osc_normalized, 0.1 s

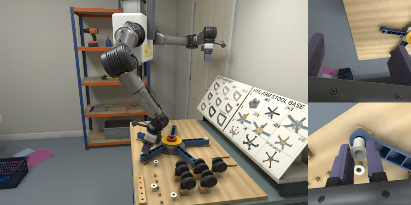R 183 -442 918, -34 0 -94, 0 100 0, 21. L 470 130 1311, 0 0 -100, 0 -100 0, 94. Base. Camera 383 -1243 1406, -19 94 -29, 98 20 1

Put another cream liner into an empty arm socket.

[0.000, 0.000, -0.028, -0.002, -0.006, 0.000, 0.99, 0.000, 0.000, 0.000, 0.000, 0.000, 0.000, -1.00, 0.000, 0.000, 0.000]
